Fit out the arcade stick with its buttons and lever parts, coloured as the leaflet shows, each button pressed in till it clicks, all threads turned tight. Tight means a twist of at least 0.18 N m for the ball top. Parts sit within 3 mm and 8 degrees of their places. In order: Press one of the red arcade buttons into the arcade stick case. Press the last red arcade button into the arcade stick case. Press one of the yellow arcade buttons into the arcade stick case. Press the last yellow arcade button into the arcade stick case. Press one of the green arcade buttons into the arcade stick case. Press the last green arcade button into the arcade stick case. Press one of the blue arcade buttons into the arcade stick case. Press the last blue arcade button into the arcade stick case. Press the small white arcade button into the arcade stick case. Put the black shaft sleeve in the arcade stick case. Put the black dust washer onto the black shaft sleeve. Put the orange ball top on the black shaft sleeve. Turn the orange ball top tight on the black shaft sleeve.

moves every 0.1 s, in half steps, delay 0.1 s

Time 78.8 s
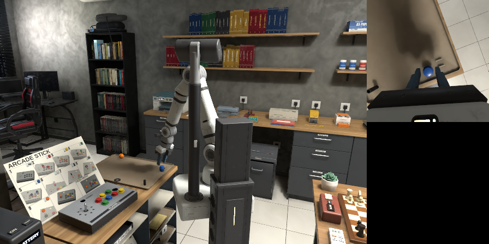C515 R467671627477596519562500579037e515533588

R500522500
R502524501
R500520500
R500510500
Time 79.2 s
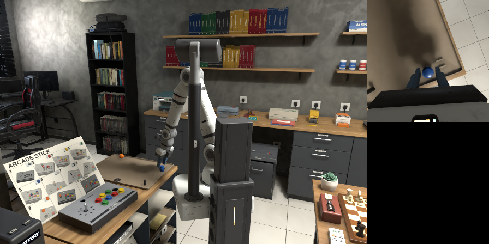C515 R467674627477596519562500579037e512535591

hold
hold
R500500500500498500463
hold
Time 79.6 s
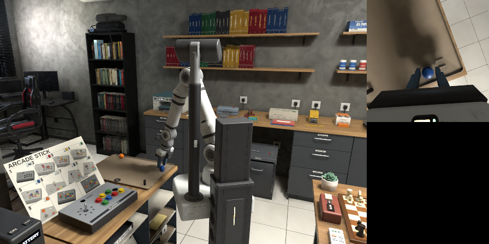C515 R467676627477596519562500578037e511535592

hold
hold
hold
hold
